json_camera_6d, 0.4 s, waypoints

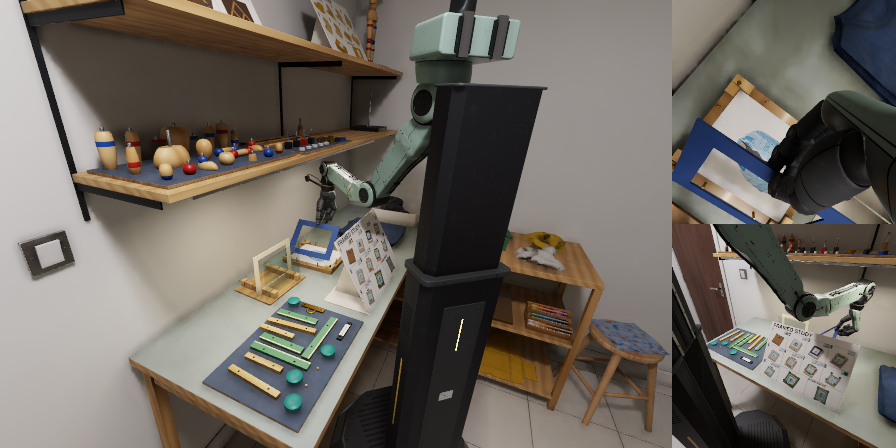R -82 -3 1486, -29 92 -28, 29 36 89, 0, tips 20 46 148, 31 63 150, 8 63 150, -14 51 67. Base. Camera 741, 3 -93 -38
{"arm": {"position": [-0.082, -0.003, 1.486], "rotation": [-0.913, -0.175, 0.370, 0.290, 0.362, 0.886], "gripper": 0.000, "thumb": [0.020, 0.046, 0.148], "index": [0.031, 0.063, 0.150], "middle": [0.008, 0.063, 0.150], "ring": [-0.014, 0.051, 0.067]}, "base": [0.000, 0.000, 0.000]}

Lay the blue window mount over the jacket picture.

{"arm": {"position": [-0.082, -0.001, 1.488], "rotation": [-0.910, -0.182, 0.371, 0.300, 0.328, 0.896], "gripper": 0.000, "thumb": [0.021, 0.061, 0.143], "index": [0.029, 0.056, 0.147], "middle": [0.007, 0.056, 0.146], "ring": [-0.014, 0.051, 0.067]}, "base": [0.000, 0.000, 0.000]}
